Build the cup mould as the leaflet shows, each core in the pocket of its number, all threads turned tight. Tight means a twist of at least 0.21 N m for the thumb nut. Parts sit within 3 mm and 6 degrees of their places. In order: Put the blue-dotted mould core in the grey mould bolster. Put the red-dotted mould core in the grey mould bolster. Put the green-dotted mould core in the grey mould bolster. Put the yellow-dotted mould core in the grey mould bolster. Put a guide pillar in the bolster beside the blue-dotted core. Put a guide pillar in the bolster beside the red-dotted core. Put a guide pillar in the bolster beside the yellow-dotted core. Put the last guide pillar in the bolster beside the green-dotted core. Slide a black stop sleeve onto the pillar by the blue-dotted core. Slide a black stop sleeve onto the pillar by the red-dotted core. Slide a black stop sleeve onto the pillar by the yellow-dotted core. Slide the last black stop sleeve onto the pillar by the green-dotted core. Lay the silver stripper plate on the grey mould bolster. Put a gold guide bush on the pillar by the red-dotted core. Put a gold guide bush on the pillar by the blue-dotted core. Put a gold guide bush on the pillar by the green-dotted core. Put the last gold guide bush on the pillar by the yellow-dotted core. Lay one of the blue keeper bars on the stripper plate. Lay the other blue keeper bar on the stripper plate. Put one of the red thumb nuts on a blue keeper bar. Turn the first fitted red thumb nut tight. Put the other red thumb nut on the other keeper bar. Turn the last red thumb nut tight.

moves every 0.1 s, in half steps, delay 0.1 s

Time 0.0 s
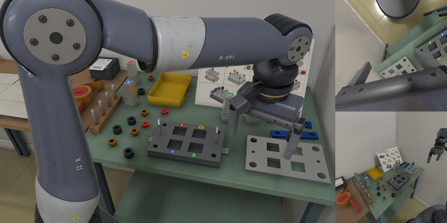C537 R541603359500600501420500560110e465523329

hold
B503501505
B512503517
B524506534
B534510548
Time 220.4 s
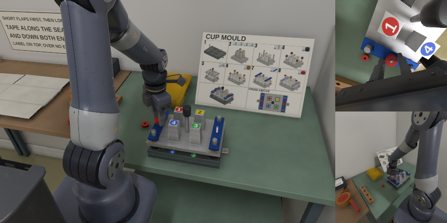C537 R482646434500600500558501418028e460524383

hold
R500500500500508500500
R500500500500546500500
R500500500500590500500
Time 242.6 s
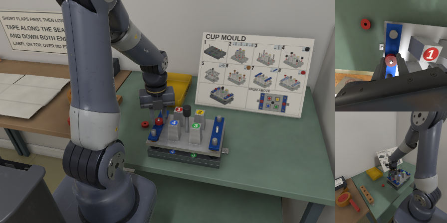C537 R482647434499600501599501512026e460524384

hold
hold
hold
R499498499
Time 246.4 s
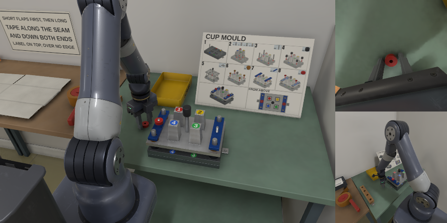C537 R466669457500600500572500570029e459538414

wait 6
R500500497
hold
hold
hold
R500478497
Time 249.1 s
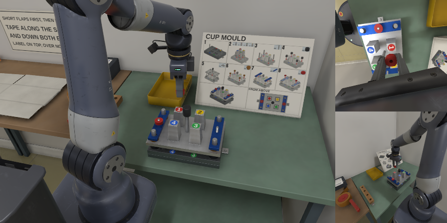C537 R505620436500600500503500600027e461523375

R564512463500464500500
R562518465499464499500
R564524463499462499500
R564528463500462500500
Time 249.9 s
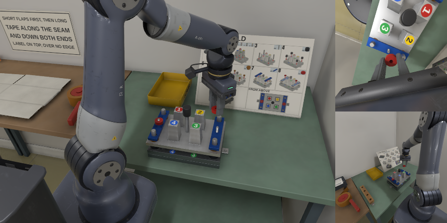C537 R530630422499600500453500588027e474526379

R507518495
R499510499
R499502499
hold
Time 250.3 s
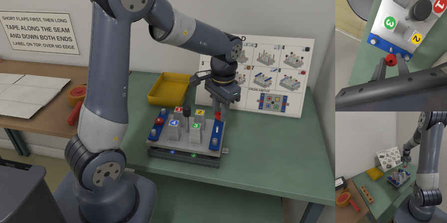C537 R531633421500600500451500587027e476527380

hold
R497516500
R496532499
R494540497501500499500
R494540497
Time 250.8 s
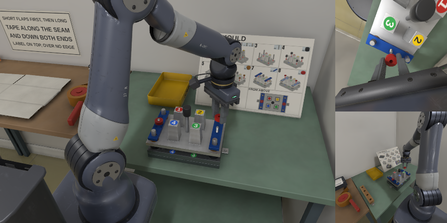C537 R531637421500600500451500587027e478528382

R496530499
R499518499
hold
hold
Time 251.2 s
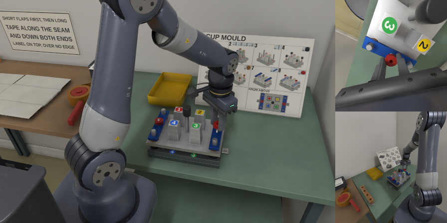C537 R530643421500600500451500587027e480529383

hold
R500506500
R500514500
R500514500
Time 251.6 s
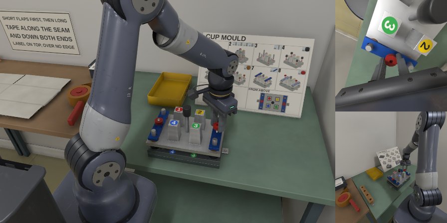C537 R530645421500600500451500587027e481529384

R500510500500506500500
R500504500500542500500
R500504500500582500500
R500504500501602499500
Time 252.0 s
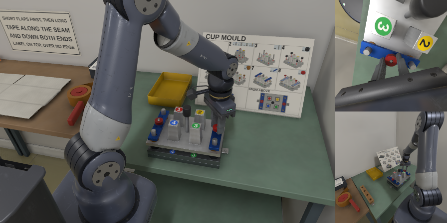C537 R530646421500600500480500598027e481529384

R500504500501606499500
R500504500501606501500
R500504500501606501500
R500504500501608499500
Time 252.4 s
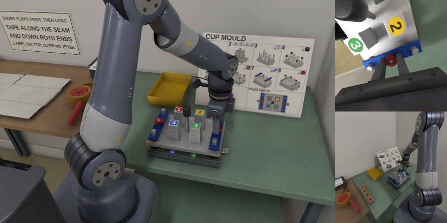C537 R530646421500600500555500583027e481529384

R500504500501606499500
R500504500503606500500
R500504500503606500500
R500504500501606499500
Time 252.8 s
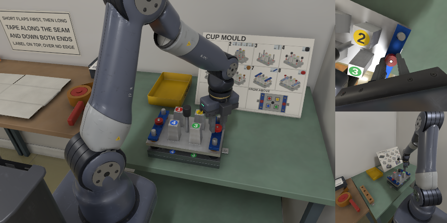C537 R530646421500600501598500520027e481529384

R500502500501606499500
R500502500501608499500
R500502500501602499500
R500502500501562499500
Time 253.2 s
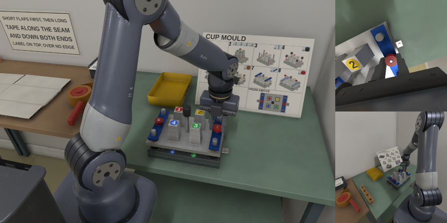C537 R530646421500600501585500447027e481529384

R500502500500524500500
hold
hold
R500502500500500500510
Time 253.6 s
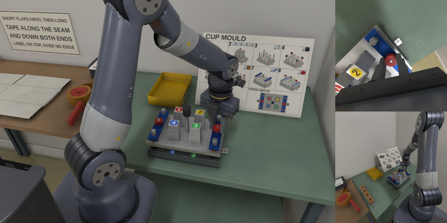C537 R530646421500600501579500438027e481529384

R500502500500500500508
R500502497
hold
R499500499500492500500
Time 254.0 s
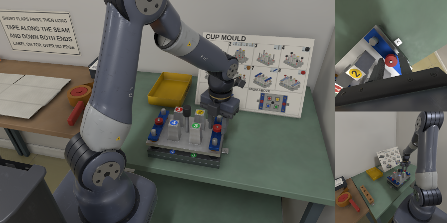C537 R530646421500600501579500438035e481530384

R500500500500454500500
R500500500500412500500
R500498500500392500500
R499498499500386500500
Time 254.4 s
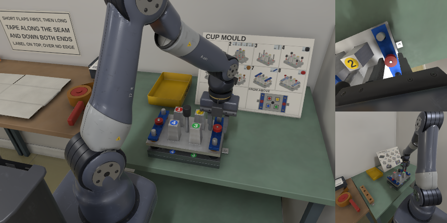C537 R530646421500600501599500488035e482530384

R499498499500386500500
R499500499500388500500
R500500500500386500500
R500500500500386500500
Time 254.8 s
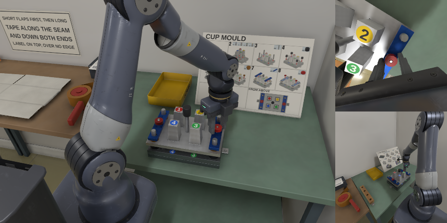C537 R530646421500600501574500567035e481530384

R500500500500388500500
R499500499500388500500
R500500497500386500500
R501498499499386499500
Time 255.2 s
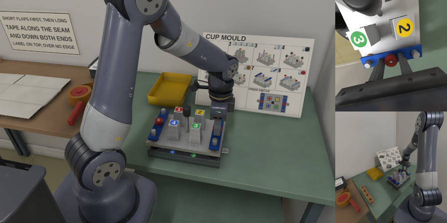C537 R530646421500600501500499600035e481530384

R500498500499386499500
R500500500500386500500
R499500499500388500500
R499500499500388500500
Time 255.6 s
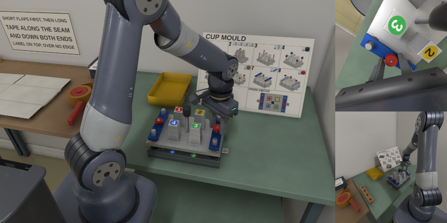C537 R531646421500600501425500566035e481529384

R500498500499386499500
R500500500499386499500
R500500500499386501500
R499500499499386501500
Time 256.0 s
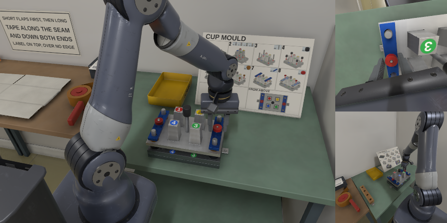C537 R530646421500600500401500487035e481530384

R500498500500388500500
R499498499500386500500
R500500500499386499500
R500500500499386499500
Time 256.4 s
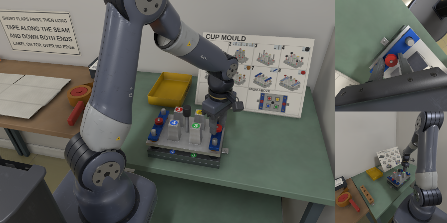C537 R530646421501600500444501417035e481529384

R499500499500388500500
R500498497500394500482
R501498499500436500500
R500500500500476500500
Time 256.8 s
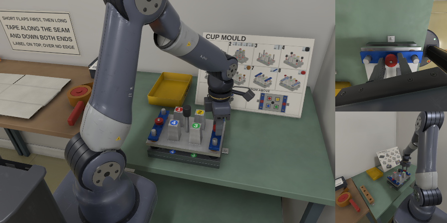C537 R531646421501600501510501401028e481529384

hold
R499500499500508500500
R499500499500548500500
R499500499500590500500
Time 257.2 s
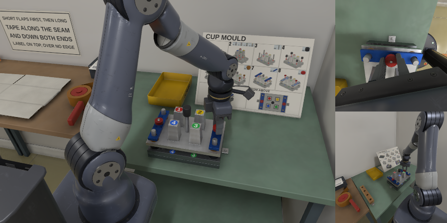C537 R531646421501600500498501400027e481529384

R499500499501610501500
R499500499501614501500
R500500500501614499500
R500500500501614499500
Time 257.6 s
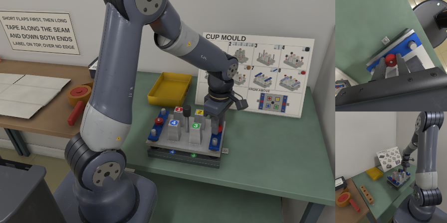C537 R530646421501600500425501434027e481529384

R500500500501614499500
R500500500501612501500
R500500500503612500500
R500500500501612499500
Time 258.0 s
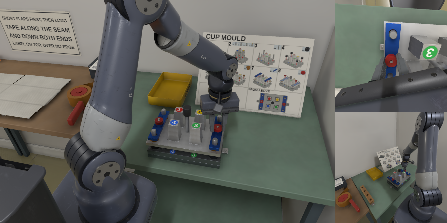C537 R530646421500600500401500512027e481530384

R500500500501614499500
R500500500501614499500
R500500500501614499500
R501500499501614499500
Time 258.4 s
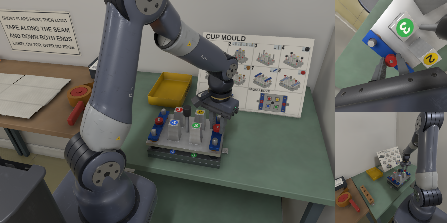C537 R530646421500600500444500583027e481530384

R501500499501612499500
R501500499501612499500
R501500499500612500500
R501500499500612500500
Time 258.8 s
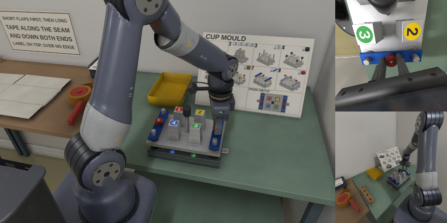C537 R530646421500600500525500597027e482530384

R501498499501614499500
R501498499501614499500
R501498499500614500500
R501498499501614499500
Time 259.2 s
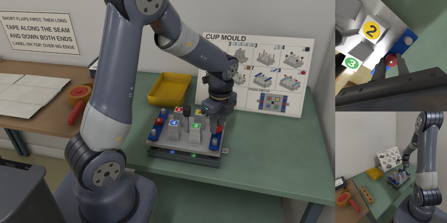C537 R530646421500600501589500546027e482530384

R501498499501612499500
R501498499501614499500
R501498499501612499500
R501498499501606499500
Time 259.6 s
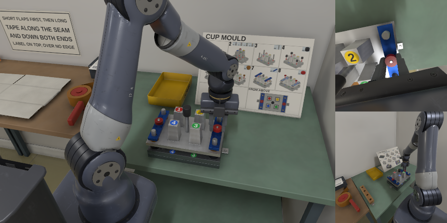C537 R530646421500600501597500474027e482530384

R500498497501566499500
R500498497500524500500
hold
hold
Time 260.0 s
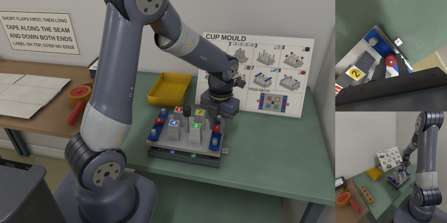C537 R530646421500600501578501438027e481530384

R500498497499498499510
R500498497499498499509
hold
hold
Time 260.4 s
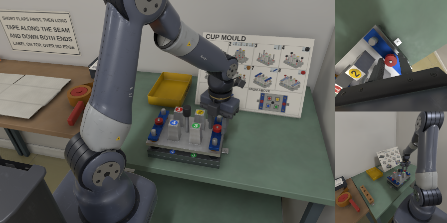C537 R531646421501600501579500438036e481529384

R499500501500492500500
R499500501500454500500
R500500500500412500500
R499500499500392500500
R499500499500388500500
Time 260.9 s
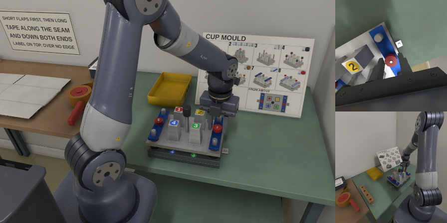C537 R530646421501600501597500478036e481529384

R500498500500386500500
R500498500500386500500
R499500499500386500500
R500500497499386501500
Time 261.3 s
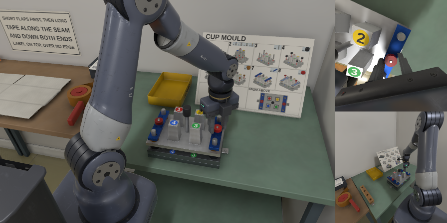C537 R530646421500600501581499558036e481529384

R501500499497386500500
R500500500500386500500
R499498499500386500500
R499498499500386500500
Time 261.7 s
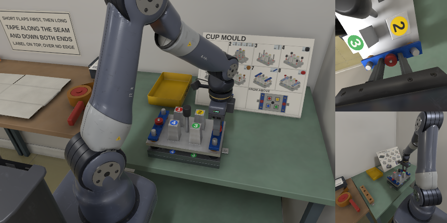C537 R530646421500600501510499599036e481530384

R500500500500388500500
R500500500500388500500
R500498500499386499500
R499498499499388499500
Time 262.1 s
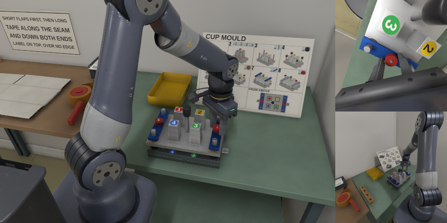C537 R530646421500600501432500574036e481530384

R499500499500386500500
R500500500500386500500
R500500500500386500500
R500500500499388499500
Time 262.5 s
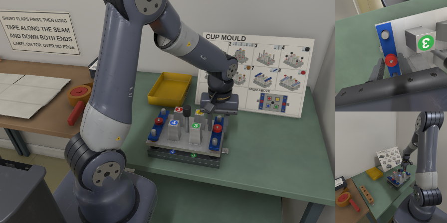C537 R530646421501600501400501498036e481529384

R500500497499386499500
R499498499499386501500
R500498500499386501500
R500500500500388500500
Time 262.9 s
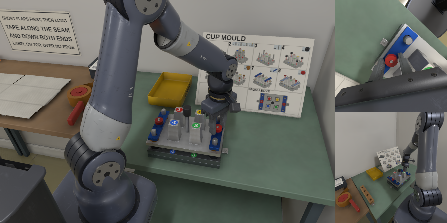C537 R530646421500600500436500423036e481530384

R500500500500388500500
R499500499500394500482
R499500499500436500500
R500498500501478499500
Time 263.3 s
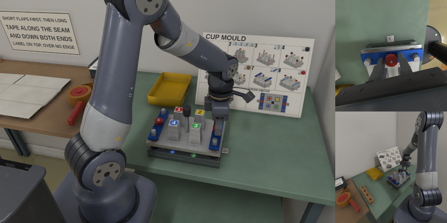C537 R530646421500600500508500400030e481530384

hold
R500498500500508500500
R501498499500546500500
R501498499501588499500
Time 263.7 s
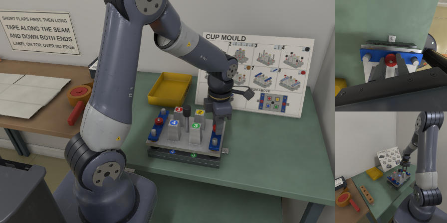C537 R530646421500600501506500400026e481530384

R501498499501610499500
R500498500500614500500
R500498500500612500500
R500498500501614499500
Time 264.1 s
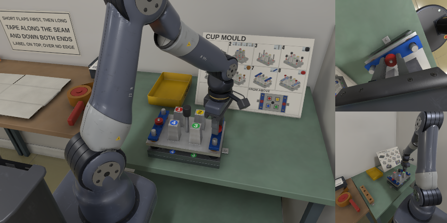C537 R530646421500600500432500426026e481530384

R501498499501614499500
R501498499501614499500
R501498499501612499500
R500498500501614499500
